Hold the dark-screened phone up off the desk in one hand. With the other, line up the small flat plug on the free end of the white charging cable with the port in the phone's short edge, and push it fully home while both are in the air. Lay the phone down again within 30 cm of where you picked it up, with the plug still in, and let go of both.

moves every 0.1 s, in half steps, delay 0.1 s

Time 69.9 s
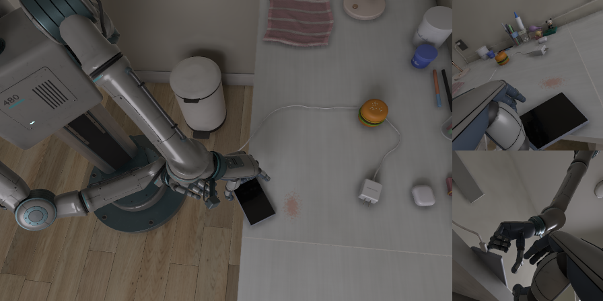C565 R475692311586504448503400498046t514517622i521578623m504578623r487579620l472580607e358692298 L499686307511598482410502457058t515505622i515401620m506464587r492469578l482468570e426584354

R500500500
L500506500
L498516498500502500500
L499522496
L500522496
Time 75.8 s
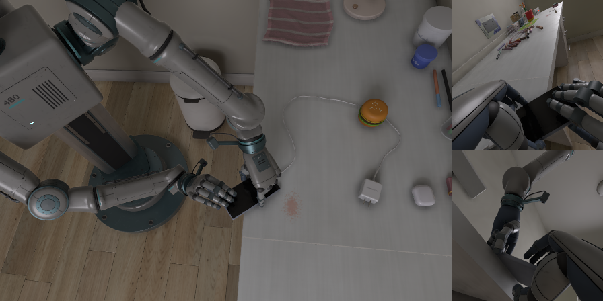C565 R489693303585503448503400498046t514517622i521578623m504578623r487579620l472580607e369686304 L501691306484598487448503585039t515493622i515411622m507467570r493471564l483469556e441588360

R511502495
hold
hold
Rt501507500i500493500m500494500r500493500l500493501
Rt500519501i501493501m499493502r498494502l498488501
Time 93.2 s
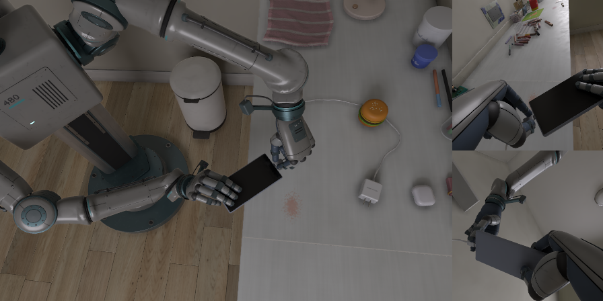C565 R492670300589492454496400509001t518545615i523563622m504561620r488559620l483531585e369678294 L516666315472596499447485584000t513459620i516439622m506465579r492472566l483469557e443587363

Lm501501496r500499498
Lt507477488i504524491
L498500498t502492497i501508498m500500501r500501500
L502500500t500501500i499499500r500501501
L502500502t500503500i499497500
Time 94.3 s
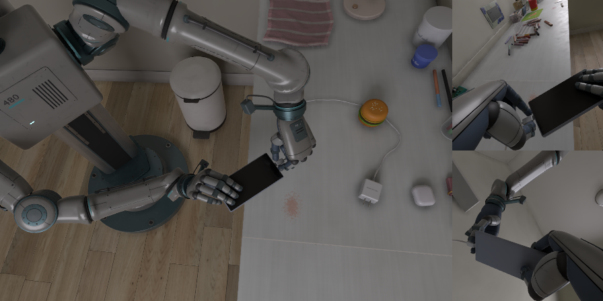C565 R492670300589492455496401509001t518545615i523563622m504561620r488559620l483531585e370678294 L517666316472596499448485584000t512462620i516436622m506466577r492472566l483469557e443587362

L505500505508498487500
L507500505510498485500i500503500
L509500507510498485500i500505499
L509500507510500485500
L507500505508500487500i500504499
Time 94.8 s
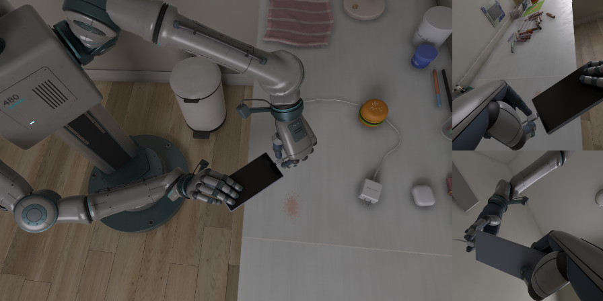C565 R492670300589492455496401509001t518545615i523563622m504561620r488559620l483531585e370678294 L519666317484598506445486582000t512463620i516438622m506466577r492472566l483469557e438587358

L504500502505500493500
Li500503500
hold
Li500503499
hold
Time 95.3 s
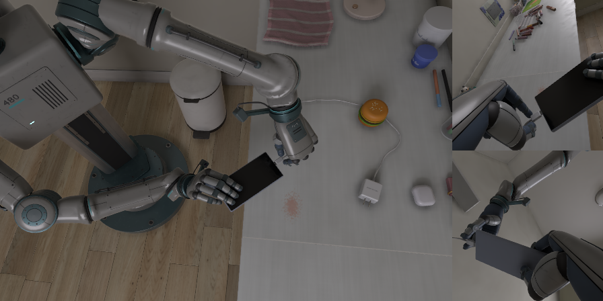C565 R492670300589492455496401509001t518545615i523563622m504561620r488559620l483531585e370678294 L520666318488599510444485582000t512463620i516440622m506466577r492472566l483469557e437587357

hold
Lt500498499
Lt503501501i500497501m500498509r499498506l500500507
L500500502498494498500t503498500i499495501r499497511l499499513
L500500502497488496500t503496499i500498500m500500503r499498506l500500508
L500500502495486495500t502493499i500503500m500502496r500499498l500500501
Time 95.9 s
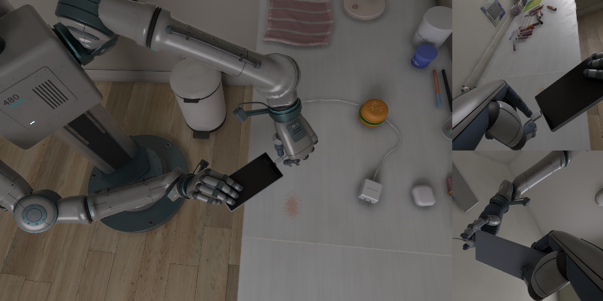C565 R492670300589492455496401509001t518545615i523563622m504561620r488559620l483531585e370678294 L520667318489599509443486581000t514463621i516438622m506465584r492471572l483469563e436587357

L500500502495484495500t501494499m500502496r500501496l501500496
L500500502497488496500m500502496r500501496
Lt501495499i501504499m500501496r500501496l501500497
Lt501494499i501504499r500501496
Lm500501496
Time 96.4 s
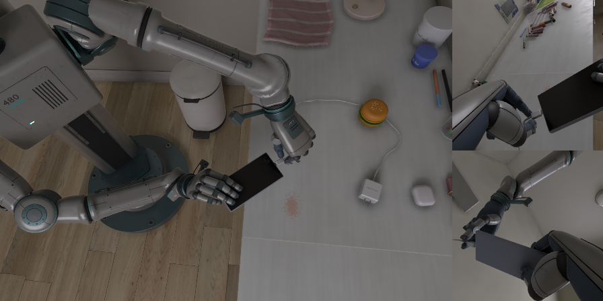C565 R492670300589492455496401509001t518545615i523563622m504561620r488559620l483531585e370678294 L520667318492600505434491575000t515459621i516439622m506466580r492471570l483469561e433586356

L498500498m500501496r500500497
L494500497m500501496
L492500497t500495498i500505499
L493498495t501493498i501507499m501501496r500500497l501500499
Lt501492497i501509498m501501496
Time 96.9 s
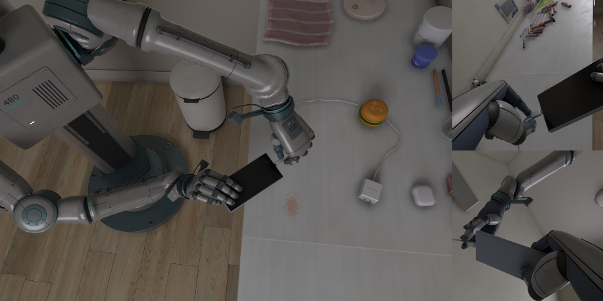C565 R492670300589492454496400509001t518545615i523563622m504561620r488559620l483531585e370678294 L520667318492600505434491575000t515458621i516438622m506467576r492471568l483469560e433585356

Lt502491496i502511497m501501496r500500496l501500498
Lt502489496i502513497m500501496
Lt502487495i502514496r500500497
Li502515496
L496500498500506500500t503482492i503520494
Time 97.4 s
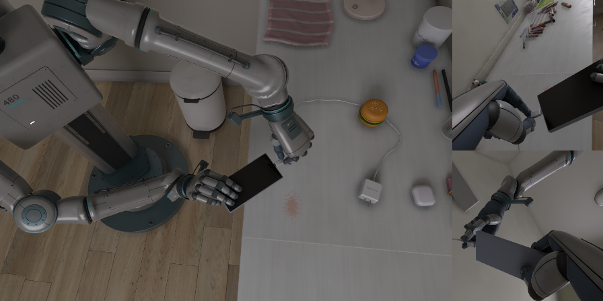C565 R492670300589492454496400509001t518545615i523563622m504561620r488559620l483531585e370678294 L520666318492600505434491575000t513455620i516440622m507467572r492471565l483469557e432585356

L498502500500512502500t504482492
L498500500498516504500t504481492i503519493e513502508
L498500502498518504500
L496502500500512502500t504481491
Lm500501498
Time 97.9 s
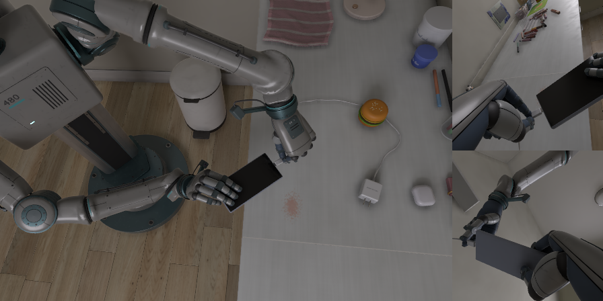C565 R492670300589492455496400509001t518545615i523563622m504561620r488559620l483531585e370678294 L520667319491599505443491582000t514453620i516442621m507467572r492472565l483469557e436586358

L493500495i504520493
L491500495
L491500493
L491500491
L491502493
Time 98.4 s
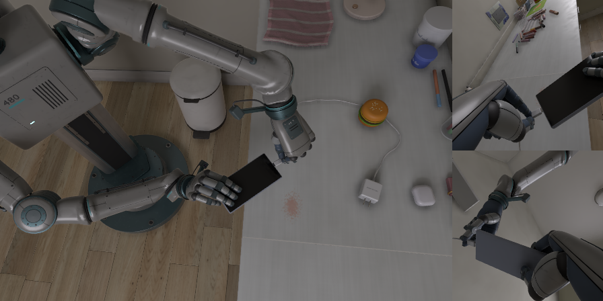C565 R492670299589492454496400509001t517545615i523563622m504561620r488559620l483531585e369678294 L519666318491599505443491582000t514453620i516443621m506467571r492472565l483469557e435585358

L491502493
hold
hold
L490500497500496500500
L490500497500488498500
L490500497500484498500
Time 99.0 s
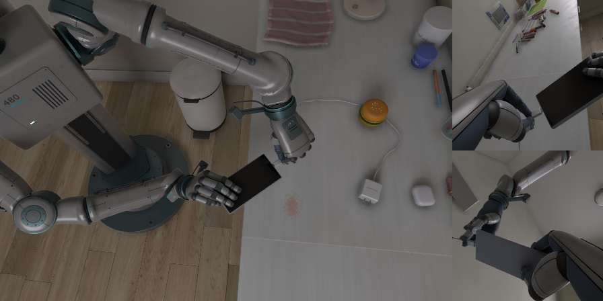C565 R492670299589492454496400509001t517545615i523563622m504561620r488559620l483531585e369678294 L519667318492600505440491580000t514453620i516443621m506466571r492472565l483469557e433585357

L490500497500486500500
L489502495500492500500
L489502493
L489500491
L489500489
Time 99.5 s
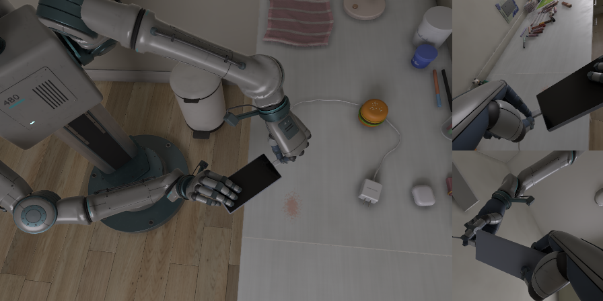C565 R492670299589492454496400509001t517545615i523563622m504561620r488559620l483531585e369678294 L518667318492600505433491574000t514453620i516443621m506466571r492472565l483469557e430585355

L489502491
hold
L491500493500502502500
L491500493
hold
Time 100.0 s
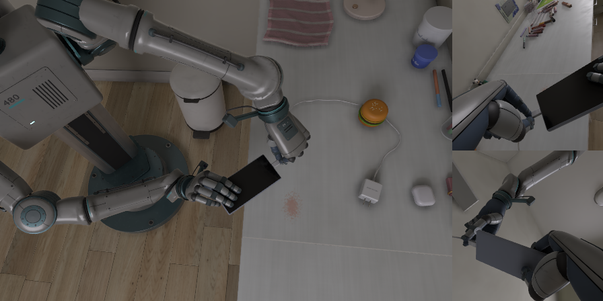C565 R492670299589492454496400509001t516545615i523563622m504561620r488559620l483531585e369678294 L518667318492600505433491574000t514453620i516443621m506466571r492472565l483469557e430585355

L491502493
L489502491
L487502488
hold
Rt507526482l501500498
hold
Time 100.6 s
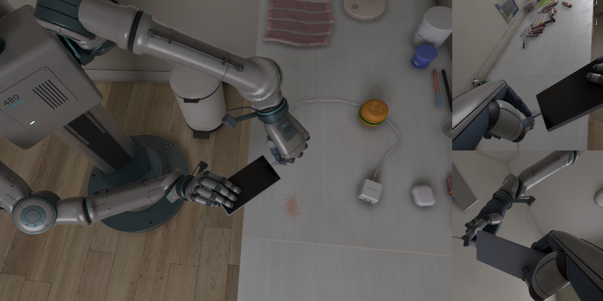C565 R491670299588492454496400509002t515545615i523563622m504561620r488559620l483531585e369678294 L517667317492600505433491574000t514453620i516442621m506466571r492472565l483469557e430585355

Rt508526482
Lt504482492
Rt508525482 L494500497t503491495i502512496m500500502r499499502l500500502
L500500504t502508500i500498500m500500507r499501505l500499509
L505500507t501520502i499489502m500498513r499499508l500500508
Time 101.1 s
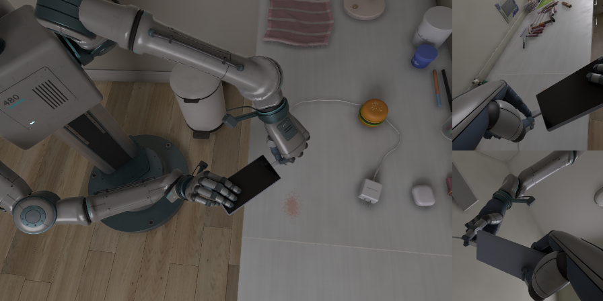C565 R492670299589492454496400509002t517545615i523563622m504561620r488559620l484531583e369678294 L518667318492600505433491574000t514454620i516443621m506466572r492471566l483469558e430585355

L507502507t501522502i498486502m500498512r500499506l499499511
L507502505500504500500i499487501r500499504
L506500503500508500500t500507500i499495500m500498505r500499503
L504498500500510502500t500501500i500499500m500499503r500499503
L502500500500510502500i500502500
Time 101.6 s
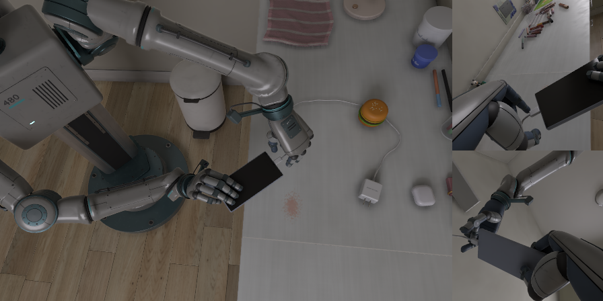C565 R492670300589492455496401509002t519545615i524563622m505560620r488558620l484531583e370678294 L519667319491599505437491577015t515476622i515429623m506464586r492470576l481469570e434585357

L499500496500508502500l501499501
L495498493500508500500r499499501
L491498493498508500500
L491498495498508502500
L494500497
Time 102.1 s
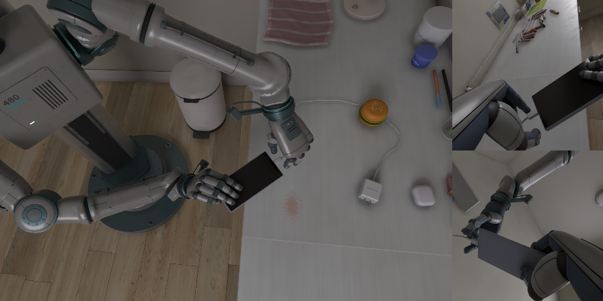C565 R492670300589492455496401509002t519545615i524563622m505560620r488558620l484531583e370678294 L518667318491599505443491581014t515475622i515430623m506464587r491469578l482468571e435585358

hold
hold
hold
L498494498t500495500i501508499
L497490496
L497490494t500495500
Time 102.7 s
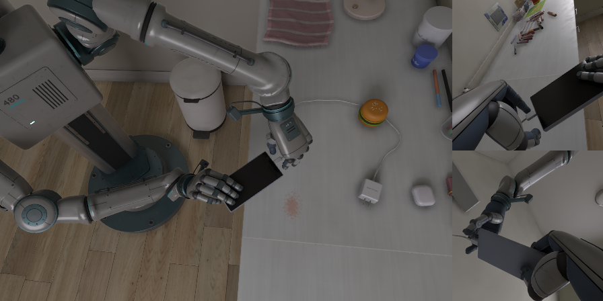C565 R492670300589492455496401509002t519545615i524563622m505560620r488558620l484531583e370678294 L518666317490599505444491582012t515475622i515431623m506464587r491468579l482468571e435585359

L499492496t500495500i500501500
L498494498t500495500
Lt500495500i499495501
Lt500495500
Lt500495500
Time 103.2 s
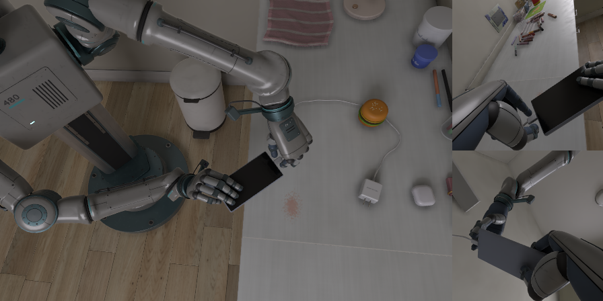C565 R492670300589492455496401509002t519545615i524563622m505560620r488558620l484531583e370678294 L517664316490599505444491582002t515466622i515435623m506464587r491468579l482468571e434584359

Lt500495500
Lt500495500
Lt500495500
L500500500t500495499
L502500500t500498499i500503500
L504500502t500495497i501506499m500502497r500501497l501500498e501504494
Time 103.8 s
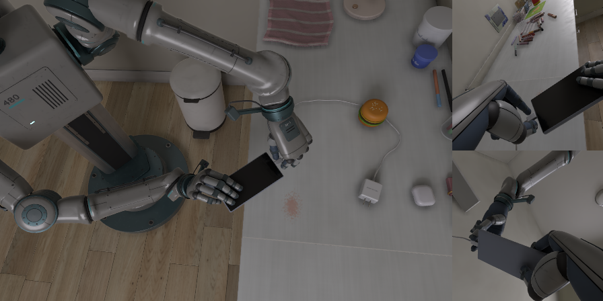C565 R492670300589492455496401509002t519545615i524563622m505560620r488558620l484531583e370678294 L517664316490599505444491582000t515461623i515433623m506463587r491468579l482468571e434584359

L505500505m500502496r500501496l501501496
L504500502i501504499m500502496r500501496
L504500502t501488495i502511498m500502496r500501496l501501496
Lt502479491i503520495m500502496r500501496l502500496
Lt502477489i503522493m500502496r500501496l502500496
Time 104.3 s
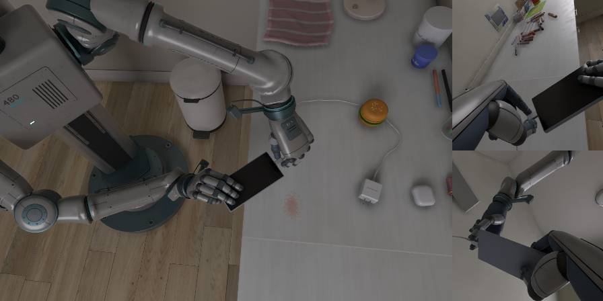C565 R492670300589492455496401509001t519545615i524563622m505560620r488557620l484531583e370678294 L518665317490599505444491582000t516460621i516437622m506464584r491470575l482469566e434585358

Lt502476489i503522493m500502496r500501496l502500496
Lt502481492i503516495m500501497l501500498
L498498500t500494498i501506499m500500499r500500501l500500501
Lt500502500i500499500m500500501
Lt500504500i499497500l499500502
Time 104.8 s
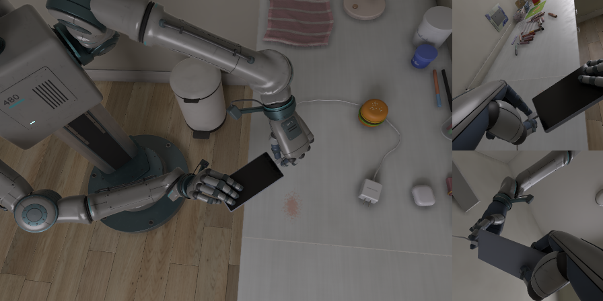C565 R492670300589492455496401509001t519545615i524563622m505560620r488557620l484531583e370678294 L518665317490599505444491582000t516460622i516437622m506465582r491471572l483469562e434585358

Lt500505500i500496501
Lt499520499i499484500m500499503r500499503l500500504
Lt499530500i499475499m500499503l500500504
L498500500t500537500i500468496m500499503r500499503l500500504
Lt500527500i501478497m500499502r500499503l500499502
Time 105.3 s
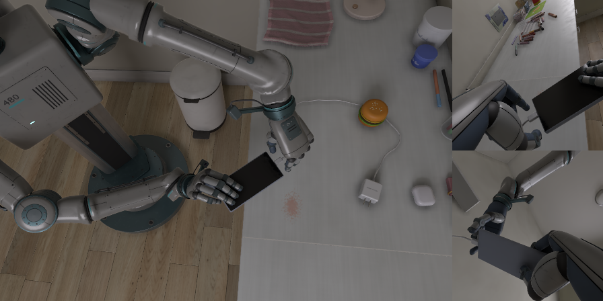C565 R492670300589492455496401509001t519545615i524563622m505560620r488557620l484531583e370678294 L518665317490599505444491582028t515483622i515417623m506464585r491470575l482469566e434585358

L500496498i501489497l500499502
L500490498i500497499l500499502
L500484498t500502500l500499503
L500482498
R498504500 L499486496
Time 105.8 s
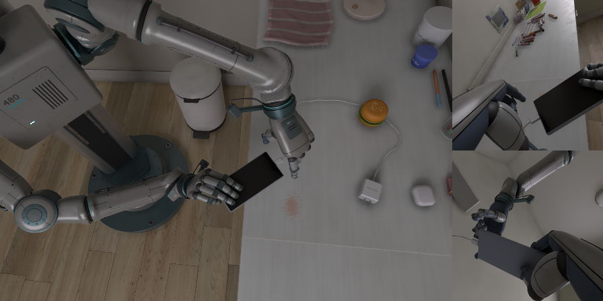C565 R492670300589492455496401509001t519545615i524563622m505560620r488557620l484531583e370678294 L518662316491599505444491582058t515504622i516401620m506464586r491469578l482468569e434584358

R498508500 L497490494498500500500
R498514498498502500500 L491496489496502501500
R498516498 L488506486494504503500
R498520498498502502500 L484518486494504503500
R498522498496504501500 L480526483492504503500
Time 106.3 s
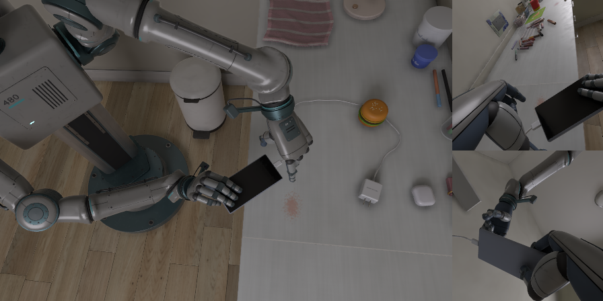C565 R492673300588492454496401511001t519545615i524563622m505560620r488557620l484531583e370679295 L516662314489599502445493584058t515505622i516400620m506464586r491469578l482468570e433583359

R497526496 L478528483492504503500
R499528496496504501500 L478532485492504503500
R499528496496504501500 L482532486492504503500e508504501
R498528498496504501500 L482532486492504503500e510506499
R500530498 L482532484494504503500
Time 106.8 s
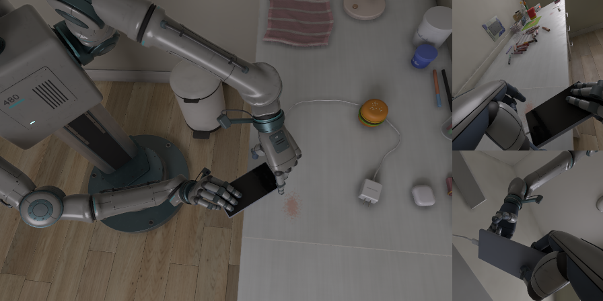C565 R491680299587491451498401515001t519545615i524563622m505560620r488557620l484531583e371680297 L510670309487599494449498586058t515505622i516400620m506464586r491469578l482468570e435583360

R502528498 L482532486494502503500
R504526499 L485528488
R506524501 L485526490496500501500
R504522499 L485524490496502501500
R504516499 L487520490496502501500
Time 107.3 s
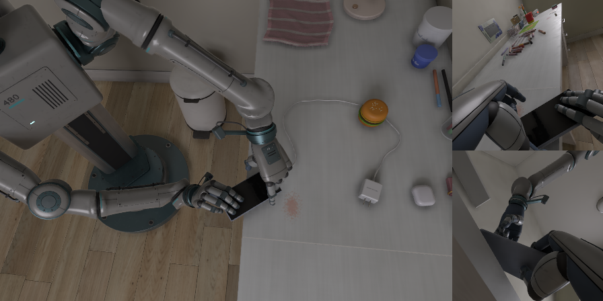C565 R492688298587491451499401516001t519545615i524563622m505560620r488557620l484531583e374681303 L506678305484598490450501587058t515505622i516400620m506464586r491469578l482468570e438585361

R502512500 L491514491498500502500
R502510500 L493510493498500502500
L496504498
hold
hold
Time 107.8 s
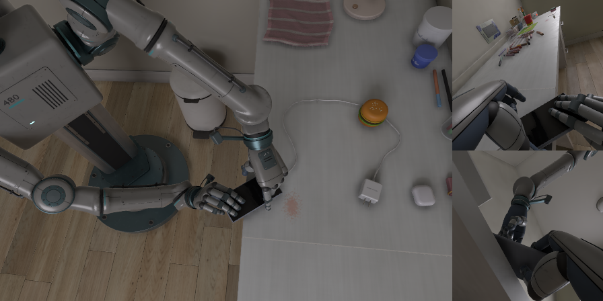C565 R493691298587491451499401516001t519545615i524563622m505560620r488557620l484531583e375681306 L504681304483598488451502587058t515505622i516400620m506464586r491469578l482468570e439586361

hold
R498504500 L498510500
R498508502 L498522500
R498510502 L498528502e509512493
R498510500 L498528502e507512493
R498508500 L496524500
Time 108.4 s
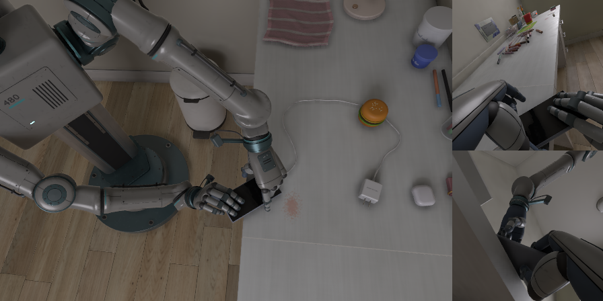C565 R493692298587491451499401516001t519545615i524563622m505560620r488557620l484531583e375681307 L504685304483598488450502587058t515505622i516400620m506464586r491469578l482468570e440587360

R498506500 L498520500
R500506500 L498518502
R500506500 L500514502
L500508500
hold
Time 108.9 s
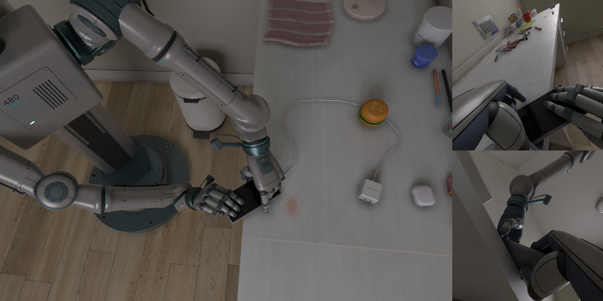C565 R492694298586491451499401516002t519545615i524563622m505561620r488558620l484531583e376682308 L503690304483598488450502587058t515505622i516400620m506464586r491469578l482468570e443589360

hold
hold
Rt498491501i500506500m500507499r501507500
Rt496481503i498507500m501507499
Rt495478505i497507500m501507499r503506499
Rt496482504i498507499m501509500r501507499
